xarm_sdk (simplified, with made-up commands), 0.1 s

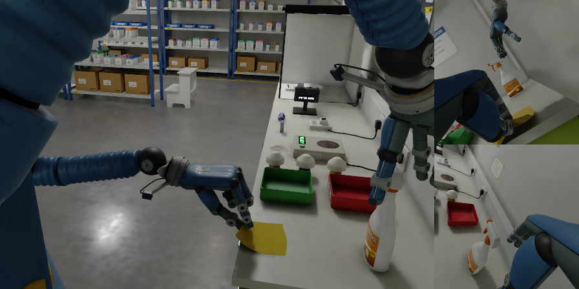R 802 -251 278, 0 0 -100, 100 0 0, 154, tips 26 -17 196, 37 167 199, 7 168 200, -22 168 194. L 657 83 48, 41 -41 -82, -58 57 -58, 0, tips 26 -59 199, 31 -83 200, 11 -72 101, -19 -69 90. Camera 103 -598 626, 52 77 -37, 84 -55 2
right.set_servo_cartesian([801.6, -250.9, 278.4, -179.9, 0.1, 90.0])
right.set_gripper_position(850)
right.move_thumb(26.3, -17.3, 196.4)
right.move_index(37.1, 167.0, 198.5)
right.move_middle(7.0, 167.8, 199.6)
right.move_ring(-22.1, 168.4, 193.7)
left.set_servo_cartesian([656.5, 82.6, 47.9, -144.7, -0.3, -134.6])
left.set_gripper_position(0)
left.move_thumb(26.1, -59.2, 198.8)
left.move_index(30.7, -83.2, 200.3)
left.move_middle(11.0, -71.9, 101.3)
left.move_ring(-18.5, -69.2, 90.1)

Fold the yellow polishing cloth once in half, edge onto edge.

right.set_servo_cartesian([801.9, -250.6, 278.2, -179.9, 0.0, 90.0])
left.set_servo_cartesian([670.2, 71.9, 56.5, -155.7, -0.1, -134.1])
left.move_thumb(27.3, -73.2, 194.7)
left.move_index(33.0, -69.3, 196.0)
left.move_middle(11.0, -71.8, 101.2)
left.move_ring(-18.5, -69.3, 90.2)
